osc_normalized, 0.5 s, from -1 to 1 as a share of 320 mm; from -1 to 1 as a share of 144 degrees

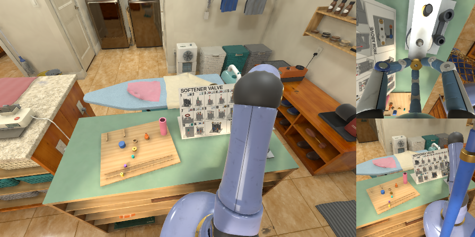R 477 -260 163, 0 -1 -100, -94 34 0, 22, tips 0 -19 145, 18 11 146, -15 8 147. Base. Camera 20 141 750, 69 -9 -72, -13 -99 0

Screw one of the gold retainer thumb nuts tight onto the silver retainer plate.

[-0.002, 0.000, -0.002, 0.000, 0.000, 0.006, 0.65, 0.000, -0.007, 0.001, 0.002, -0.001, 0.001, -0.004, 0.005, 0.001, 0.000, 0.000, 0.000]
